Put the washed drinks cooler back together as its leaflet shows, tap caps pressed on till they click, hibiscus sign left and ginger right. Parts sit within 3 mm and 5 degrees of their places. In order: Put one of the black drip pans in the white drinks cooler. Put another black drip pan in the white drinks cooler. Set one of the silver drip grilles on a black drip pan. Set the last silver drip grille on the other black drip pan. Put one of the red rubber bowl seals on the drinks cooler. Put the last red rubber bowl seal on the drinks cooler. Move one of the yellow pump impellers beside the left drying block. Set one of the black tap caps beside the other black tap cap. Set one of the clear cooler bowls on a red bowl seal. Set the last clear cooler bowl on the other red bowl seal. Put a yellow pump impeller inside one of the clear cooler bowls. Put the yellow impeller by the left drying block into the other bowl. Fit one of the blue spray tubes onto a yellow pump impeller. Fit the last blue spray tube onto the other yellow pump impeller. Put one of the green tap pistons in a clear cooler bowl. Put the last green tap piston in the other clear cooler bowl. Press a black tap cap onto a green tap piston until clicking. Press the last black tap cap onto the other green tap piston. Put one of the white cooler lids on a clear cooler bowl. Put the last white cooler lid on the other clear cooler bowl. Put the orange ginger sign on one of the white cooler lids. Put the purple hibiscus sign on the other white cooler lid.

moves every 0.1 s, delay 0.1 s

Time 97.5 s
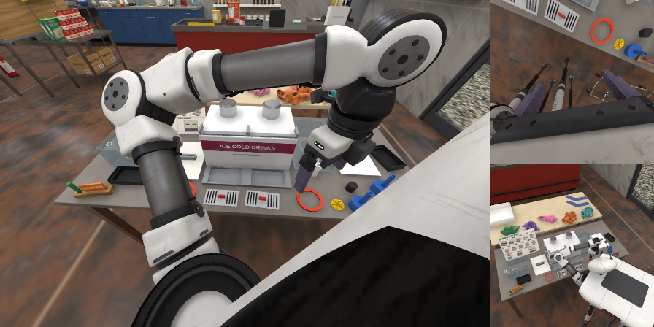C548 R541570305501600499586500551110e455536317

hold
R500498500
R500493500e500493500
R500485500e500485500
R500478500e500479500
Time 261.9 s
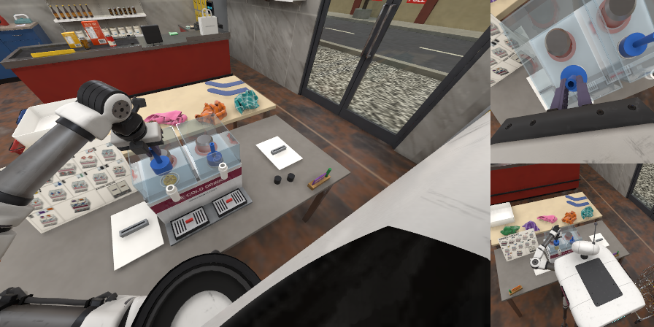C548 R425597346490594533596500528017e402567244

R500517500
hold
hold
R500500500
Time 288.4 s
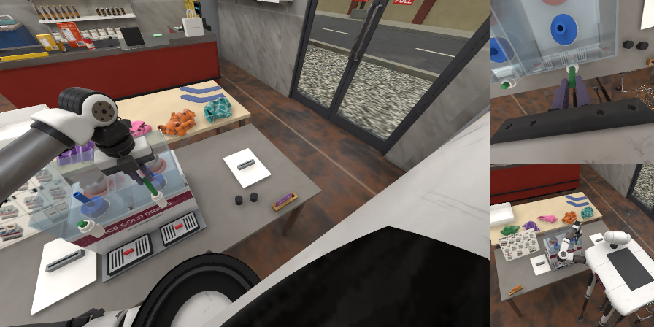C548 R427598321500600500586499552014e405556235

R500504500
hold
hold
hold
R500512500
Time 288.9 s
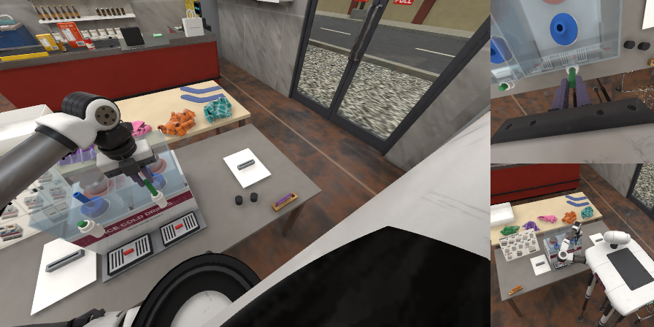C548 R427600321500600500586500552014e404557235

R500525500e499507498
R500531500e498512497
R500529499
R500521500
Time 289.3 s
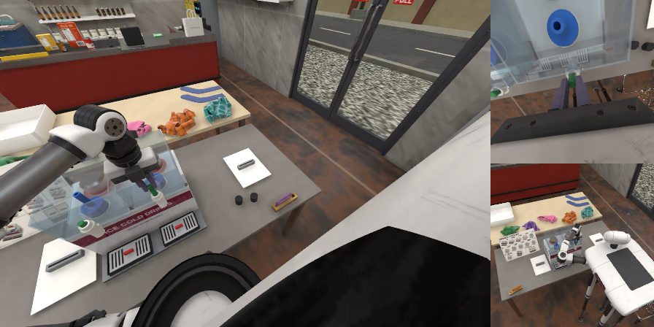C548 R427608321500600500586500552014e404560234

R500513500
hold
hold
hold
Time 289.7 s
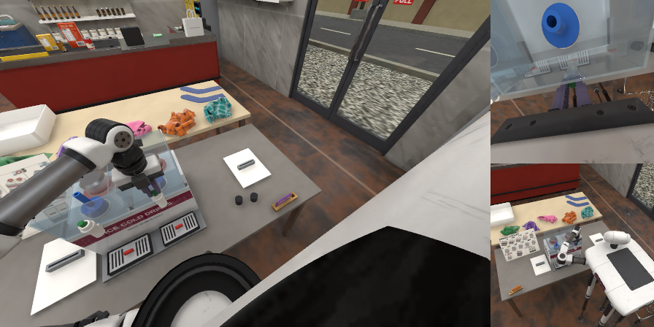C548 R427614321500600500586500552014e403564234

R500501500500500500540
hold
hold
hold
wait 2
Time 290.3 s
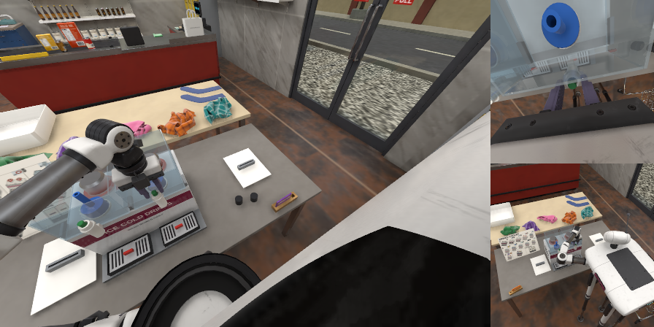C548 R427615321500600500586500552039e403564234

hold
hold
R500494500
R500483500
R502473501500501500500
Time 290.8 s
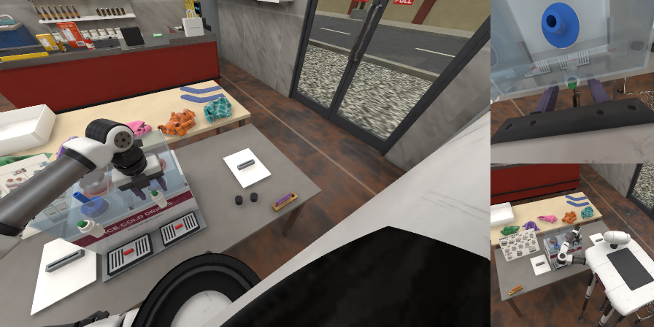C548 R427614321500600500586500552054e403563234

R506466503501502501500
R514469506501503501500
R523477510502503501500
R534491515502504501500
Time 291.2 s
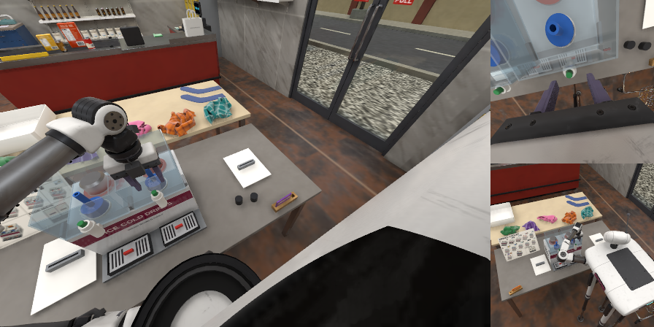C548 R429601322499600502587500550054e404557236

R546504520503505502500
R553517523505507502500
R555527524506508502500
R553534524506509502500
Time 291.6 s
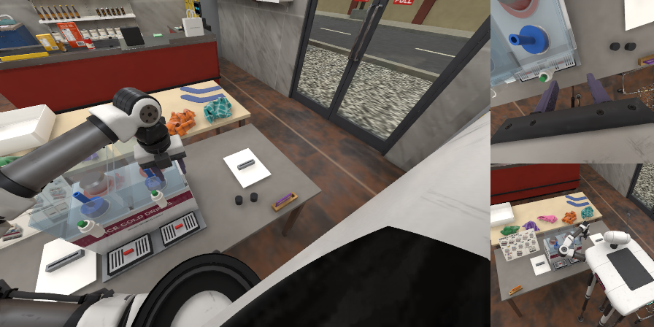C548 R450603331496600508591500542054e405555253

R550539523506509502500
R547544521507509502500
R545547520508509501500
R542549519508509501500
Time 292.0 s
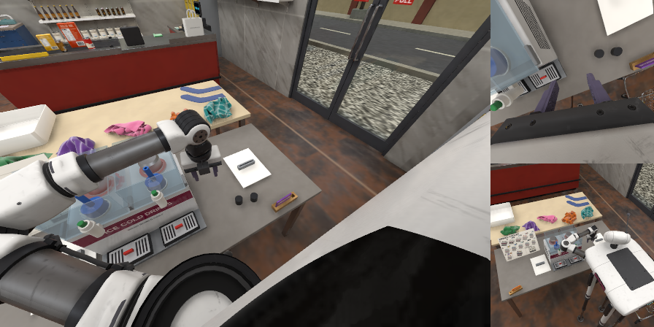C548 R468618340494599515595501532054e406558268

R540551519507509501500
R535555517507509501500
R529560514507509501500
R521561510506508500500e509538522
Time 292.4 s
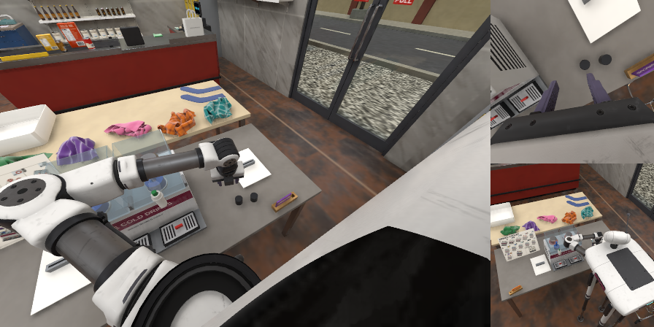C548 R485639348495597526598500519054e412567286

R513561507505506500500
R507554504504504500500
R503542502503503500500
R501526501
